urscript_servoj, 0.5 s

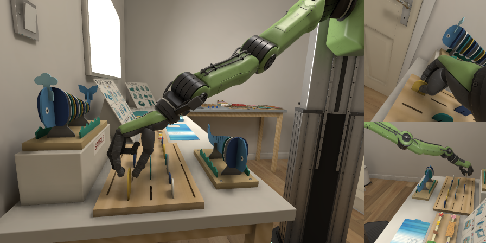R joints 35 38 28 -31 56, 549 -651 70, 22 -9 -97, 38 -91 17, 14, tips 15 32 125, 24 61 125, 6 61 125, -10 40 66. Torso joints 807. Base. Camera 904 -457 250, -96 -22 -18, -23 97 3
servoj([0.6082, 0.6695, 0.4873, -0.5357, 0.9854])
rq_move(219)
set_thumb([0.015, 0.032, 0.125])
set_index([0.024, 0.061, 0.125])
set_middle([0.006, 0.061, 0.125])
set_ring([-0.010, 0.040, 0.066])
set_torso([0.807])
set_base([0.000, 0.000, 0.0000])

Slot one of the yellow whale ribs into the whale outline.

servoj([0.6086, 0.6692, 0.4847, -0.5337, 0.9850])
rq_move(247)
set_thumb([0.016, 0.040, 0.124])
set_index([0.022, 0.058, 0.125])
set_middle([0.005, 0.058, 0.125])
set_base([0.000, 0.000, 0.0001])
